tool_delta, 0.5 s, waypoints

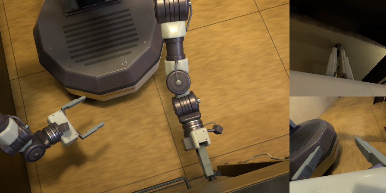R -187 994 202, 74 37 56, 60 2 -80, 104. L 191 876 -16, 28 0 -96, 3 -100 1, 8. Camera 1276, 0 97 25, 100 0 0

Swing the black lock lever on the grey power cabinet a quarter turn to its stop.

R500500500500500500500 L500500500500500504531
